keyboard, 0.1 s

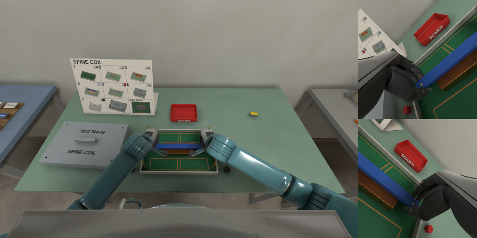R 113 598 294, 0 100 0, 1 0 100, 19, tips 15 29 124, 24 63 125, 6 64 125. L -111 598 295, 0 100 0, -1 0 -100, 19, tips 15 -28 124, 24 -63 126, 7 -63 125. Base. Head 0 53. Camera 667, 0 80 60, 100 0 0

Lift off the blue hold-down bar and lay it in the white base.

R> r5 x15 L> r5 x15
